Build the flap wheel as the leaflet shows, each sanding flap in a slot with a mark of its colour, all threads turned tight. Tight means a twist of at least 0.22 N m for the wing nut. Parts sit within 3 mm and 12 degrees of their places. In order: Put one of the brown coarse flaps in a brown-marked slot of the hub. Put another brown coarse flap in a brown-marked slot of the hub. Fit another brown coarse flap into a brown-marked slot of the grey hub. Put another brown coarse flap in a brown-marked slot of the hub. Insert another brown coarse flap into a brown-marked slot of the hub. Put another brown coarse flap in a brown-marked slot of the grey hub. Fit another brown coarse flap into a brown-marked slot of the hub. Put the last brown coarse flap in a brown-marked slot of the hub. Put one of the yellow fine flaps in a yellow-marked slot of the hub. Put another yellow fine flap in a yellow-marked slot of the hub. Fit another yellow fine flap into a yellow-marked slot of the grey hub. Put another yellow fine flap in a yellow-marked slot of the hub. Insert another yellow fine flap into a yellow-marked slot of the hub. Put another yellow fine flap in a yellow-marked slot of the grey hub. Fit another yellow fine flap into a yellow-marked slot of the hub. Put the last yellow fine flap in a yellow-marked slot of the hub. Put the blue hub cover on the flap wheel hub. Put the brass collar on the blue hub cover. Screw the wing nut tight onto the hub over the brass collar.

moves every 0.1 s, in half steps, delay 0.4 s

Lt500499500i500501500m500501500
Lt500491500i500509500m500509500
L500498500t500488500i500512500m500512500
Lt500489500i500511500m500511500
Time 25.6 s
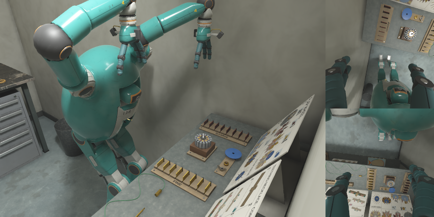C529 R467569462501600500547499588126t500425646i512574647m488574647e426534404 L540581503499600499453499412126t500575645i512426647m488426647e472551494

L500498500t500492500i500511500m500511500
Lt500494500i500511500m500511500
Lt500494500i500511500m500511500
Lt500494500i500511500m500511500
R498496501e511506495 L498494501t500493500i500511500m500511500
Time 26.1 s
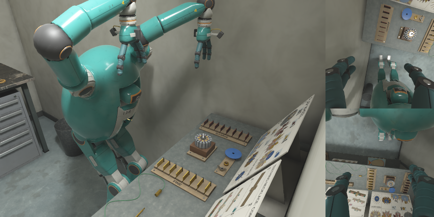C529 R467569462501600500547499588126t500425646i512574647m488574647e426534404 L540580503499600499453499412107t500562646i512439647m488439647e472551494

R498486501499500498500e528510492 L498484501t500492500i500511500m500511500e497486502
R498476501e534508491 L498472501499500498500t500492500i500511500m500511500e493472507
R497468502e532498494 L498466501t500491500i500512500m500512500e486448516
R497464502500500500500e525492499 L497462502499500498500t500491500i500512500m500512500e484440519
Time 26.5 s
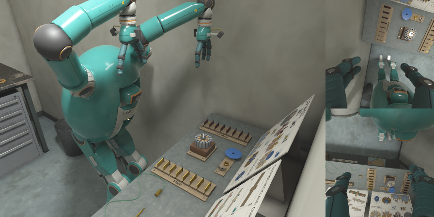C529 R467569462501600500547499588126t500425646i512574647m488574647e427534403 L540580503499600499453499412085t500555646i512452647m488452647e472551494

R497462502e518486503 L498458501t500491500i500512500m500512500e487444517
R500466500500500500500e515488505 L500466500t500489500i500513500m500513500e495456515
R503468501e511488507 L503468501t500488500i500513500m500513500e497460514
R504480500e513498506 L504486500501500502500t500487499i500513499m500513499e502474511
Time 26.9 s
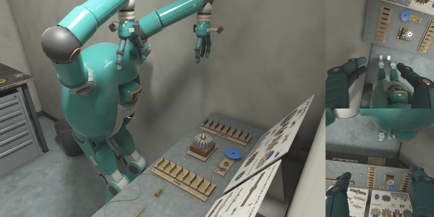C529 R466563462502600500547499588126t500425646i512574647m488574647e433534403 L540573503500600499453499412062t500545646i512466647m488466647e470541497

R505486497501500502500e510502505 L505490497501500502500t500487499i500506499m500506499e502480511
R507502496e512512500 L505508497t500487500i500505500m500505500
R505502497 L503504498501500502500t500488500
L502500499t500494498i500506498m500506498
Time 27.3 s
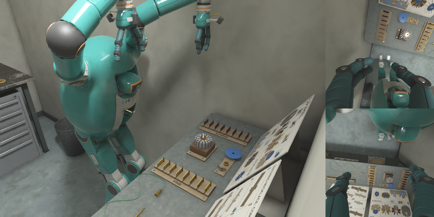C529 R466555463502600500547499588126t500425646i512574647m488574647e435532404 L540566503501600499453499412034t500532646i512481647m488481647e469532501

Lt500498500i500501500m500501500
R498498501500500500500 Lt500494498i500505498m500505498
Lt500484494i500511496m500511496 E501500
Lt500476487i500518491m500518491 E515501
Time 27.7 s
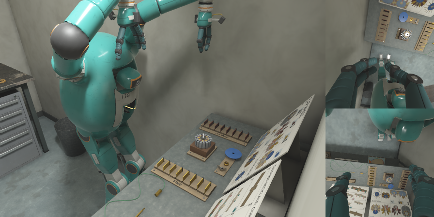C529 R467555462501600501547499588126t500425646i512574647m488574647e437534404 L541566503499600500453499412012t500516646i512487647m488487647e470532501

Lt500479488i500515492m500515492 E543503
L498498501t500485491i500511494m500511494 E578505
Lt500487493i500510495m500510495 E609508
E627509
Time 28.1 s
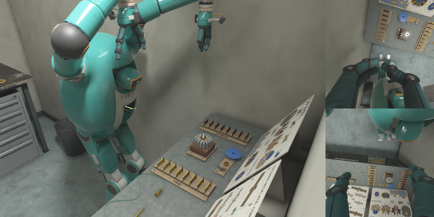C529 R467555462501600501547499588126t500425646i512574647m488574647e437533404 L541566503499600500453499412000t500504640i512497643m488497643e470532501

Li500509495m500509495 E628509
Lt500488492 E613508
Li500509495m500509495 E584506
Lt500489492
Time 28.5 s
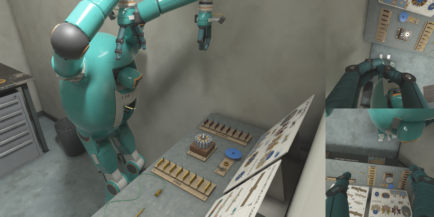C529 R467555462501600501547499588126t500425646i512574647m488574647e437533404 L540566503499600500453499412000t500502640i512498642m488498642e470531501

hold
Li500508495m500508495
hold
Lt500490493i500508496m500508496
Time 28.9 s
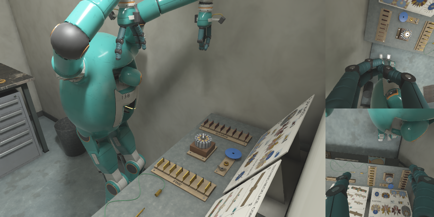C529 R467555462501600501547499588126t500425646i512574647m488574647e437533404 L540566503499600500453499412000t500501640i512497643m488497643e470531501

Li500508496m500508496
Lt500491493i500507496m500507496
Lt500515505i500487505m500487505
Lt500516506 B501497499
B503493498
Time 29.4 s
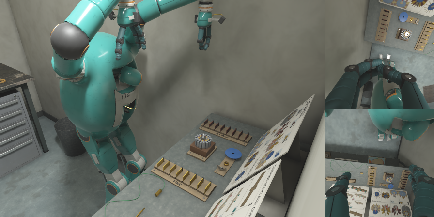C529 R467555462501600501547499588126t500425646i512574647m488574647e437533404 L540566503499600500453499412000t500501639i512497642m488497642e470531501

Lt500505502i500496502m500496502 B505488496
B507484495
Lt500499501i500501500m500501500 B509481494
B510478493
Lt500498500 B511474492
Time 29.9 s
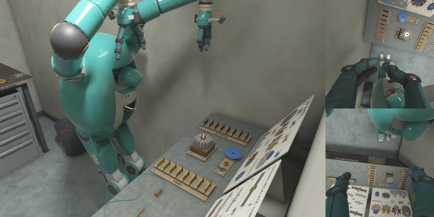C529 R466555459501600500547499588126t500425646i512574647m488574647e436533401 L540566500499600499453499412014t500516644i512485647m488485647e469531498

Li500501500m500501500 B513471491
Lt500499500 B514468490
Li500501499m500501499 B515466489
Lt500499500i500502499m500502499 B515464489
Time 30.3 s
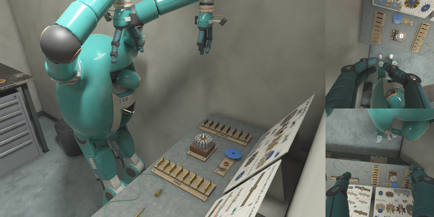C529 R465555448501600500549499587126t500425646i512574647m488574647e433533390 L539566487499600499451499413013t500515645i512486647m488486647e468531487

Lt500499500 B516463488
Li500501500m500501500 B516462488
B517461488
B517461488
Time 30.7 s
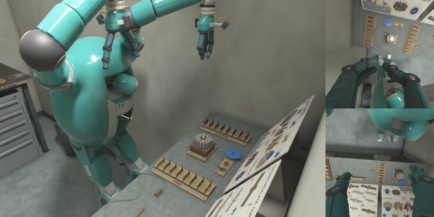C529 R461555433501600501551499586126t500425646i512574647m488574647e427533374 L537566470499600500449499414011t500514645i512487647m488487647e466531470

B517461488
B516462488
B516464488
B515466489
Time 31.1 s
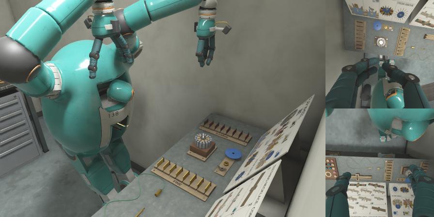C529 R456555414501600500554499584126t500425646i512574647m488574647e420533356 L533566448499600500446499416009t500513645i512488646m488488646e462531450

B514468490
B513471491
B512473491
B510476492
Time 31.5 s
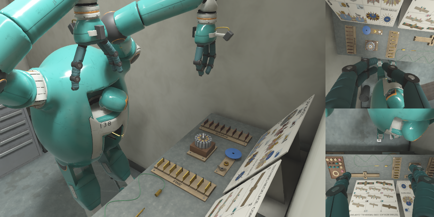C529 R451555395501600501557499582126t500425646i512574647m488574647e413533339 L529566426499600500443499418009t500513645i512488646m488488646e458531431

B508480494
B507483495
B506487496
B504492497
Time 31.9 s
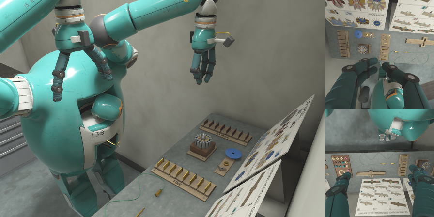C529 R446555379501600501560499580126t500425646i512574647m488574647e407533327 L525566408499600500440499420009t500513645i512488646m488488646e455531418

B502496499
hold
hold
hold
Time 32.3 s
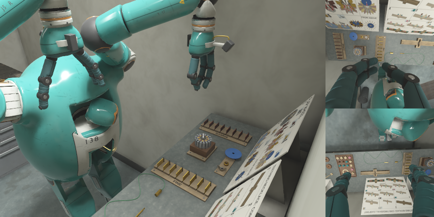C529 R444555373501600501561499579126t500425646i512574647m488574647e404533321 L523566401499600500439499421009t500513645i512488646m488488646e453531411

hold
L504500502502498500500
L522502519508488497500
L545504542517476494500e528492505
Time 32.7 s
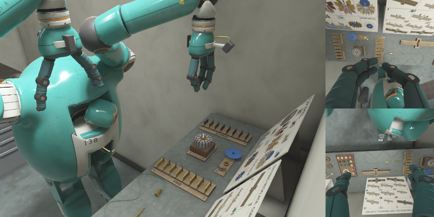C529 R444555373501600500561499579126t500425646i512574647m488574647e404533321 L523566401499600500439499421009t500513645i512488646m488488646e453531411

L570506569529462491500e550496506
L585504593540450487500e572512501
L590500608549444482500e581528498
L583498613551444480500
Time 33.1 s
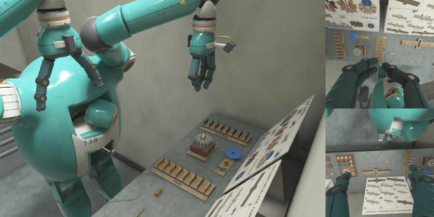C529 R444555373501600500561499579126t500425646i512574647m488574647e404533320 L526566404500600504444504417009t500513645i512488646m488488646e456531411

L571492613553444478500
L561486612555446476500
L550480605559448475500
L542474600562450473500
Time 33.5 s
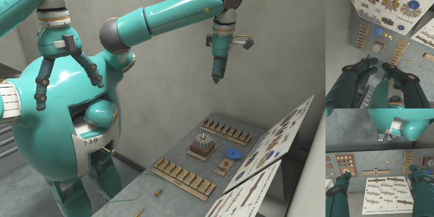C529 R444555373501600500561499579126t500425646i512574647m488574647e404533320 L544567425503594535479535409009t500513645i512488646m488488646e473535411

L533470591562454471500
L524466582564458471500
L516462570566460472500
L511460560566462470500
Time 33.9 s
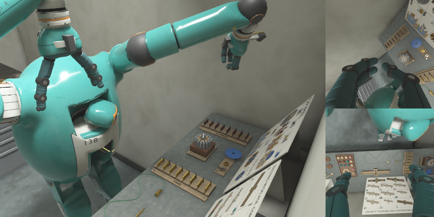C529 R444555373501600500561499579126t500425646i512574647m488574647e404533320 L556563450496571570521569431009t500513645i512488646m488488646e489547413

L506460547568466470500
L504460537570470472500
L501460522572472472500
L499462512574476473500
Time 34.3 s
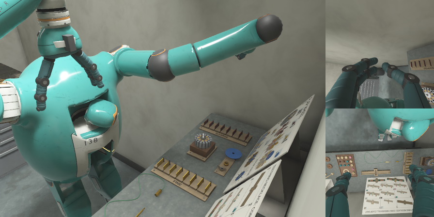C529 R444555373501600500561499579126t500425646i512574647m488574647e404533320 L561553469479529593555582487009t500513645i512488646m488488646e502560418

L496468502574478475500
L495472493576480475500
L494476483576484475500
L493484477577486477500
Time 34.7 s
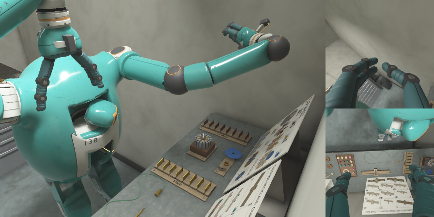C529 R444555373501600500561499579126t500425646i512574647m488574647e404533320 L560543475461485591568561540009t500513645i512488646m488488646e512575425

L494490469579488479500
L494498465579490481500
L495506461579490481500
L493512461581492484500
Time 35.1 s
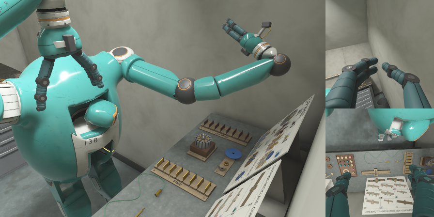C529 R444555373501600500561499579126t500425646i512574647m488574647e404533320 L558536472444448565568516571009t500513645i512488646m488488646e520588436

L493518461580492486500e516538564
L491524461580492486500e516530564
L488528462580492486500
L488534466582492486500e517524593
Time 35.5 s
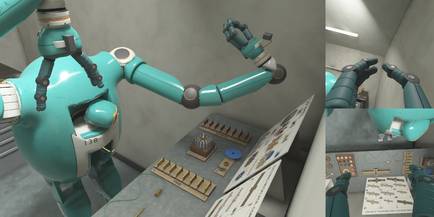C529 R444555373501600500561499579126t500425646i512574647m488574647e404533320 L557536464434431529563470571009t500513645i512488646m488488646e525599450

L487536470580492486500e517516609
L485538474580490486500e514504615
L483540478580488486500e510490614
L480538481581486482500e508474614
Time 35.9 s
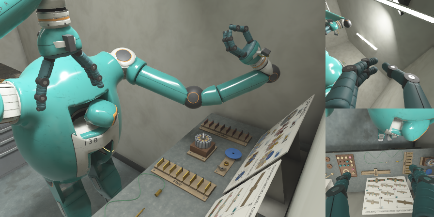C529 R444555373501600501561499579126t500425646i512574647m488574647e404533320 L555541454427434483555428543009t500513645i512488646m488488646e528605466

L479538487579482479500e505458611
L479538491579480477500e501444609
L478536495578478475500e494432600
L480542496578474475500e489426591
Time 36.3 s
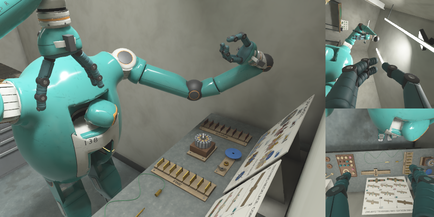C529 R444555373501600500561499579126t500425646i512574647m488574647e404533320 L551550447424470443543410490009t500513645i512488646m488488646e530603490

L484544500576470473500e484424579
L491554505574468471500e482430564
L502566514570466470500
L513580524570462472500
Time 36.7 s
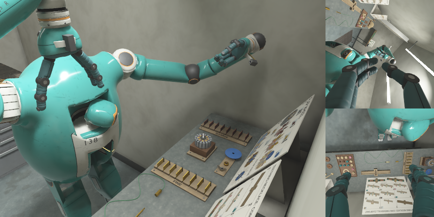C529 R444555373501600500561499579126t500425646i512574647m488574647e404533320 L547559444432514428535420451009t500513645i512488646m488488646e529590512

L525592539567458476500
L536604553563456477500
L540608567557456481500
L539606577552460484500
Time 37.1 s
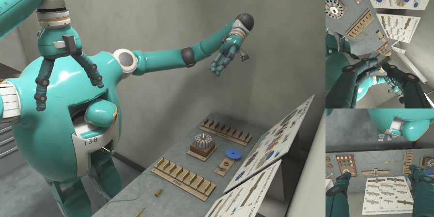C529 R444555373501600501561499579126t500425646i512574647m488574647e404533320 L546573446458565437538449423009t500513645i512488646m488488646e524577525

L536602589546464487500
L533596595542466489500
L525584596537470490500
L517572589531476494500
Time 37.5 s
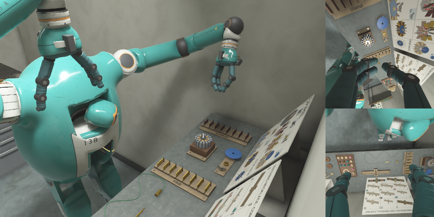C529 R444555373501600500561499579126t500425646i512574647m488574647e404533320 L554596458486592464558478422009t500513645i512488646m488488646e518569534

L510552570523482495500
L506534549515488496500
L503516525508494499500
hold
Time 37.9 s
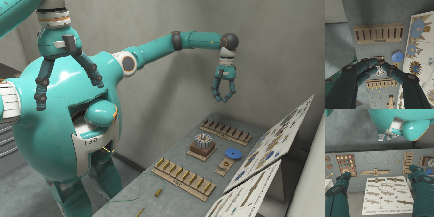C529 R444555373501600500561499579126t500425646i512574647m488574647e404533320 L561618481498600493576497435009t500513645i512488646m488488646e512563540

hold
hold
hold
L491516505
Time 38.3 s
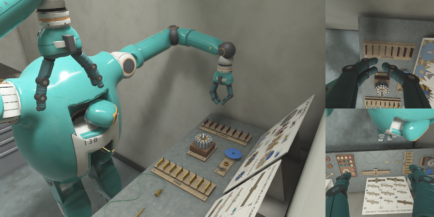C529 R444555373501600500561499579126t500425646i512574647m488574647e404533320 L562622488500600500580500439009t500513645i512488646m488488646e510560541

L485534510
L476552515500502500500
L470564518
L465568522
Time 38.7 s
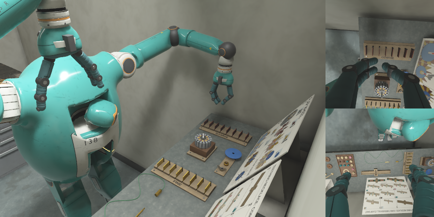C529 R444555373501600500561499579126t500425646i512574647m488574647e404533320 L562624488500600500580500439009t500513645i512488646m488488646e509559541

L465564522
L470556518498502498500
L472550517
L480534514500502500500
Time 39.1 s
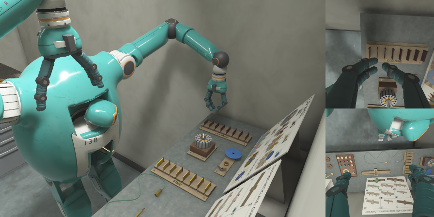C529 R444555373501600500561499579126t500425646i512574647m488574647e404533320 L555637492499600501579501439009t500513645i512488646m488488646e506548539

L485522510
hold
hold
hold
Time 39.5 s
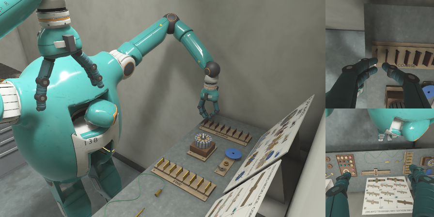C529 R444555373501600500561499579126t500425646i512574647m488574647e404533320 L549648495500600500578500437009t500513645i512488646m488488646e506545538

L500500500
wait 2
L498506498
L496514498500498500500
L498522500
L500524500
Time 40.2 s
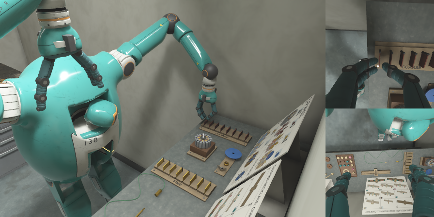C529 R444555373501600500561499579126t500425646i512574647m488574647e404533320 L549648496500600500578500437009t500513645i512488646m488488646e506545538

L500520500
L500514500
hold
hold
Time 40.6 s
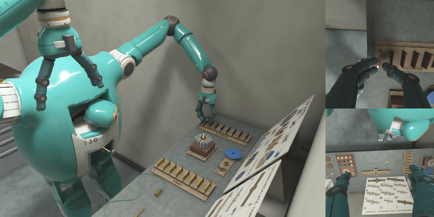C529 R444555373501600500561499579126t500425646i512574647m488574647e404533320 L548652495500600500579500438009t500513645i512488646m488488646e507551540

hold
hold
hold
Lt500496500i500505500m500505500
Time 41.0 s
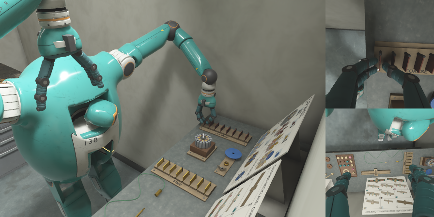C529 R444555373501600500561499579126t500425646i512574647m488574647e404533320 L548654495500600500579500438009t500513645i512488646m488488646e507554541

hold
Lt500496500i500505500m500505500
Lt500496500i500505500m500505500
L500484500t500496498i500504498m500504498
L500456500t500483491i500513493m500513493
L497432490t500473482i500522487m500521487e486420466
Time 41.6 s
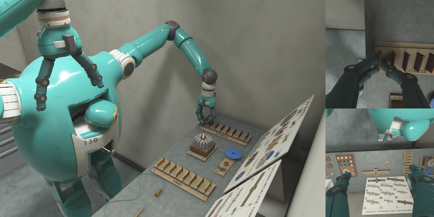C529 R444555373501600500561499579126t500425646i512574647m488574647e404533320 L548654495500600500579500438001t500510645i512492647m488492647e507554541

L489420471t500470480i500524486m500524486e483434472
L482418446500500502500e487454478
L477420423502500502500t500472481e498480486
L472442414e514504486
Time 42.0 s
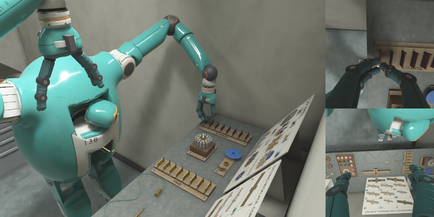C529 R444555373501600500561499579126t500425646i512574647m488574647e404533320 L548644494500600500579500438000t500507644i512494646m488494645e505543537

L477468423502500502500e520490464
L480492433e522472438
L479500425500500502500
L475500410500500502500
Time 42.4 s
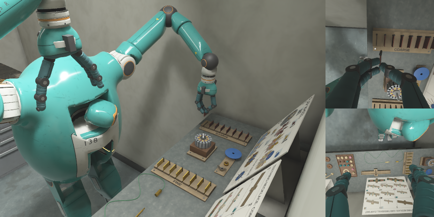C529 R444555373501600500561499579126t500425646i512574647m488574647e404533320 L543630480499600501578501438000t500507644i512494646m488494645e505537533

L472498402e522480414
L470500402502500502500e526500431
L471502408e530516437
L474500418e523514444
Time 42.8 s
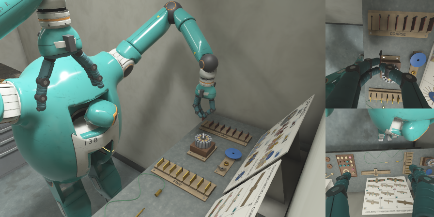C529 R444555373501600500561499579126t500425646i512574647m488574647e404533320 L537629461497600503578504438000t500507644i512494646m488494645e509529516

L478510433500500502500e520516450
Re504502500 L484526452e519522460
L493530473e517524476
L499518488e509514495
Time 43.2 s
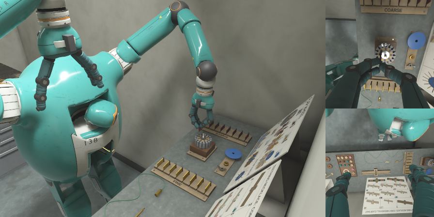C529 R444555373501600500561499579126t500425646i512574647m488574647e404533320 L531629444496600504578505438000t500507644i512494646m488494645e515530501

Le508514499
L500504500
hold
hold
